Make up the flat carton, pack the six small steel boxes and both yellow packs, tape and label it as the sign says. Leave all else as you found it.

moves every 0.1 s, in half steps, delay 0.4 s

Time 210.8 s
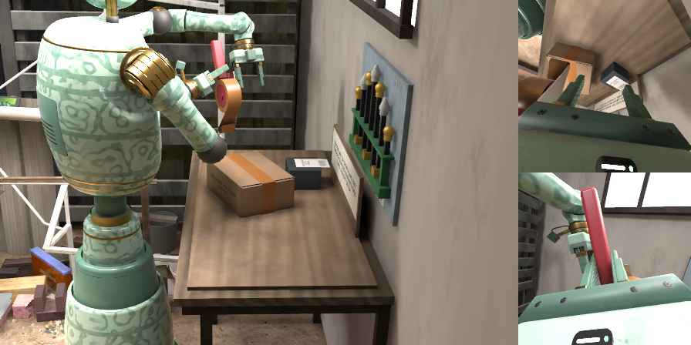C522 R472628785574465557542458420022e466665694 L494650806518591464589501546070e412595824

R499498499
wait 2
R510486499500500503500
R525468500498500507500
R545448501496500513500
R564430502494500517500e528472517
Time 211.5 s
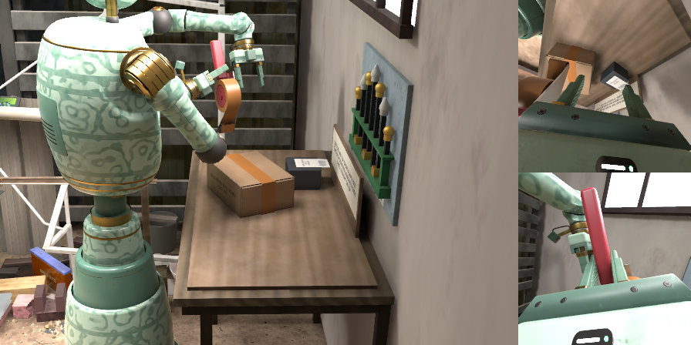C522 R471627785574465557543458420022e466665694 L494650806518591464589501546070e412595824

R575432488493500524500e530474510
R581454466491500531500e521488496
R573494440490502532500e509510472
R556538420490504532500e497532448
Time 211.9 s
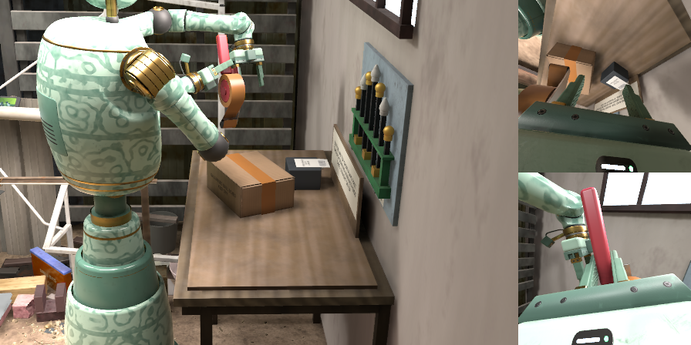C522 R479620785577472558546461420022e470661696 L494650806518591464589501546070e412595824

R545564409488506531500e487542432
R542574406488506531500e481540426
R541574407487506532500e480534425
R541576407487508532500e479530426
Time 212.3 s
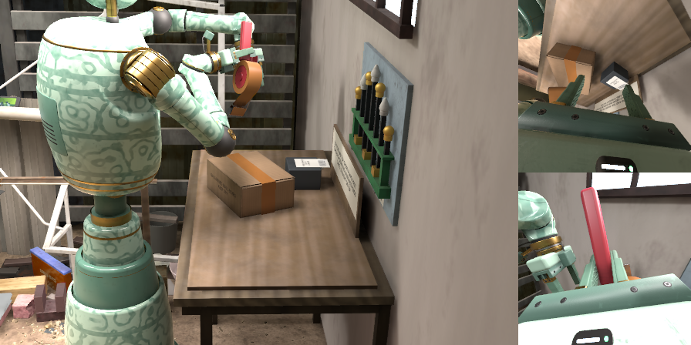C522 R495614777581493559554467422022e472663690 L494650806518591464589501546070e412595824

R541576407485508531500e480526425
R540576406485506531500e480520425
R540574406487506532500e481514423
R540574406487506532500e484506423
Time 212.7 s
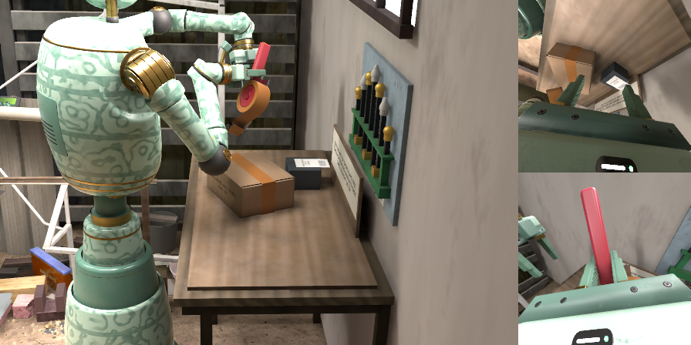C522 R504630757581518556558474423022e468671673 L494650806518591464589500546070e412595824

R538574404487506532500e487500423
R537572406487506532500e491494425
R537572406487508532500e493488426
R537570406485508531500e493484429
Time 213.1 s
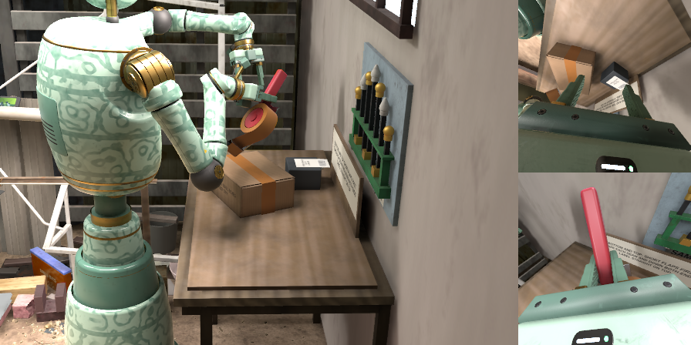C522 R512644739577538551560481423022e465673660 L494650806518591464589501546070e412595824

R533570404485508528500
R531570403487510527500
R530570404488510525500
R530568404488510525500
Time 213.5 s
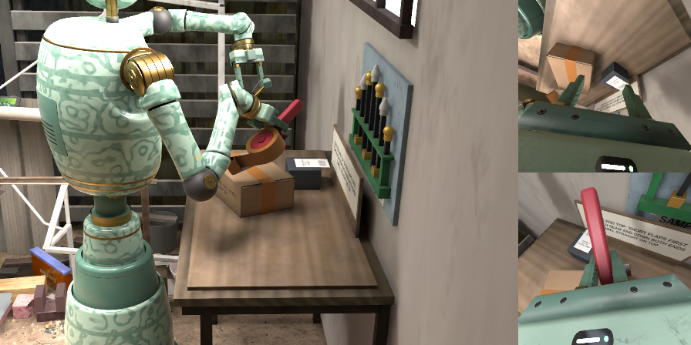C522 R521662716566562543560490421022e462671638 L494650806518591464589501546070e412595824

R530568404488512525500
R530568404488512525500
R530568404487512524500
R530566404487510524500e503484480
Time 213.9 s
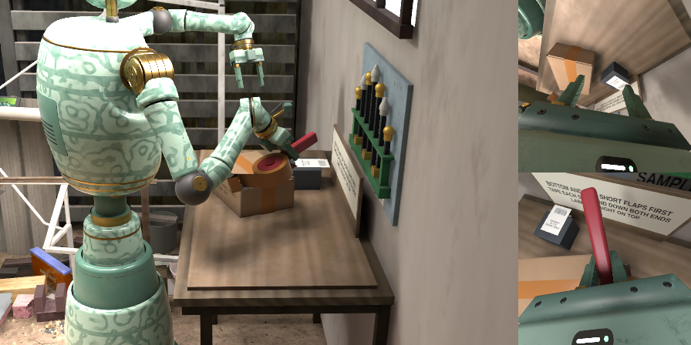C522 R528678696555577533557495418022e458666624 L494650806518591464589501546070e412595824

R524574416490510521500e503494492
R518584432491508517500e501502501
R511584456491506511500e498510513
R503572483
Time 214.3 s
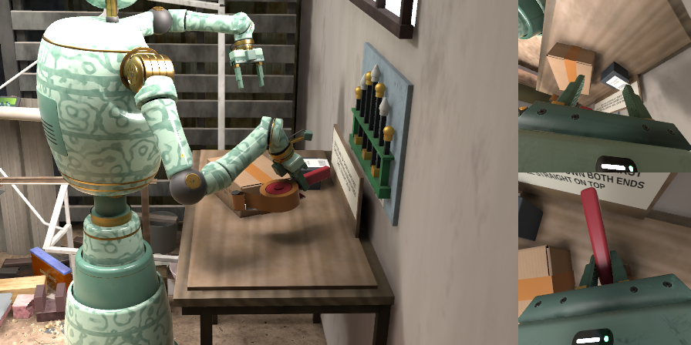C522 R535693675542588523550498414022e457662618 L494650806518591464589500546070e412595824

R497556500
R496540501499500501533
R497526503500500503500
hold
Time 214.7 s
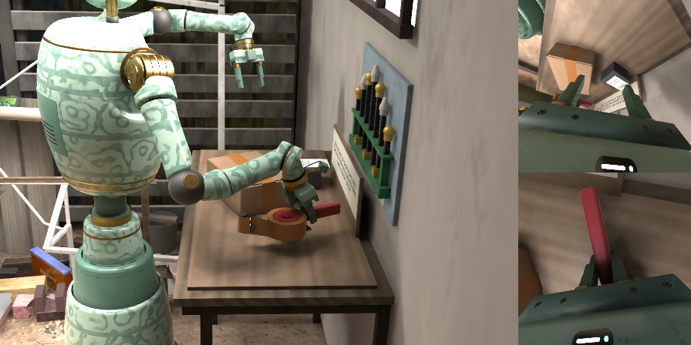C522 R539711662534592517546500411022e456664619 L494650806518591464589500546070e412595824

hold
hold
R499500499
hold
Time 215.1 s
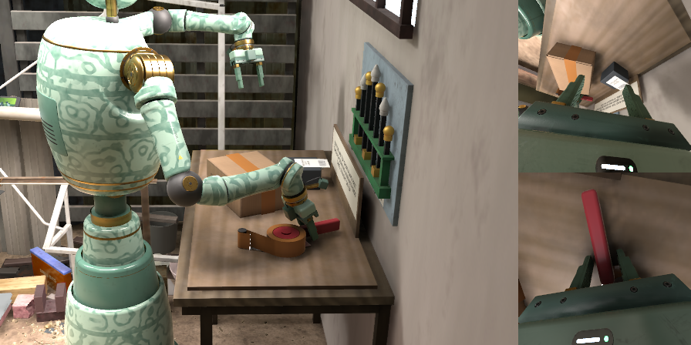C522 R539719663533593518546500411055e456665621 L494650806518591464589500546070e412595824

hold
hold
hold
R500498500
hold
R500498500
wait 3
Le497524503
Le499544504
Le501552501
Le501552499
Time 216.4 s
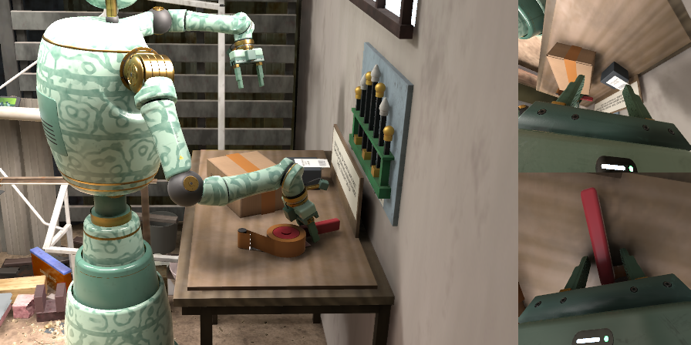C522 R539719663533593517546500411055e456665621 L494650806518591464589501546070e412595824

R500498500 Le503550494
Le507548490
Le509548486
Le510550482
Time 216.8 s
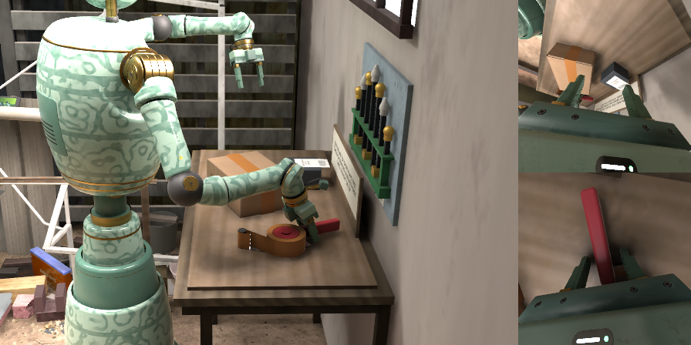C522 R539719663533593517546500411055e456666621 L494650806518591464589501546070e412606824

Le512548478
Le515544475
Le516542471
Le519540465
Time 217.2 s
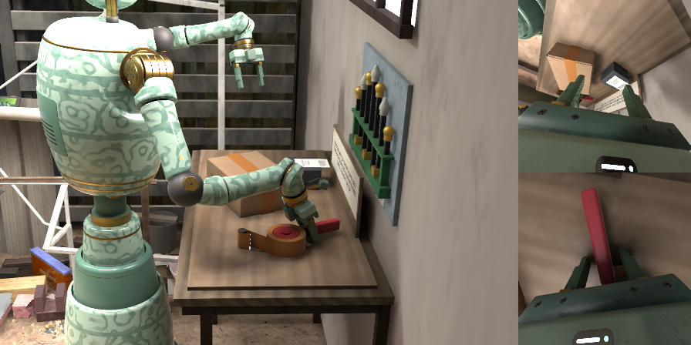C522 R539719663533593517546500411055e456666621 L494650806518591464589501546070e414616821

Le520534464
Le520532461
Le517524466
hold
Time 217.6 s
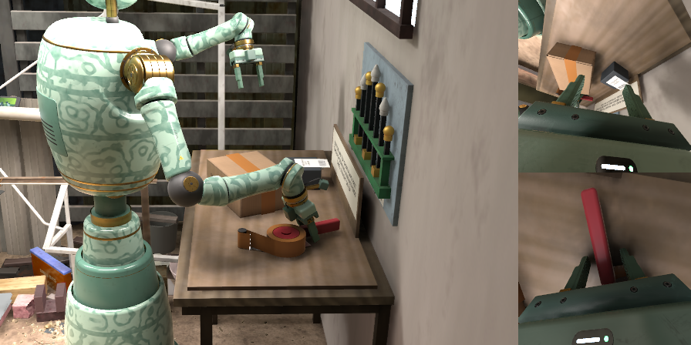C522 R539719663533593517546500411055e456666621 L494650806518591464589501546070e417625815

hold
R497494500 L499498501499498499464
R490478496499500501500 L494500506492490500500
R483456491496498504500 L489502511483482503500e477506522
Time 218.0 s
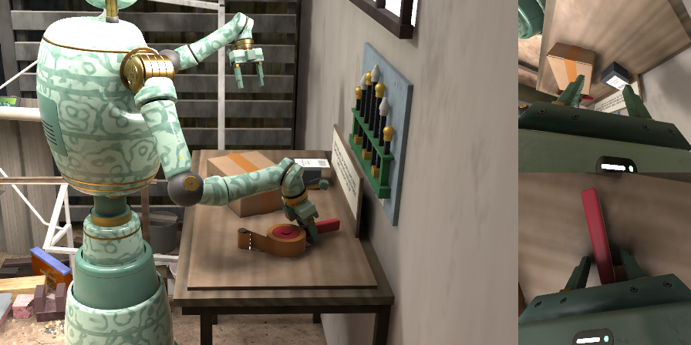C522 R539719663533593517546500411055e456666621 L494650806518591464589501546070e421630809

R476428493496498507500 L481504518472470502500
R472406497494498511500 L477506525460458502500
R476398512493496513500 L474506531453450504500
R485396531493496513500e562450487 L471506536449446505500
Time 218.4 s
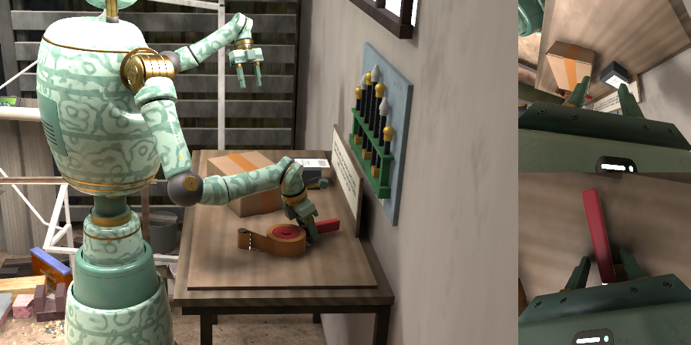C522 R538716662532593516546500411055e456664619 L493650807520590461586503551034e419631811

R491396545493496513500e576442498 L471506539448444503500
R494396551494496511500e585430504 L471508539446444505500
R495398549496496513500e586424511 L470508538442450509500
R495396549494496514500e585422521 L468506539436456512500
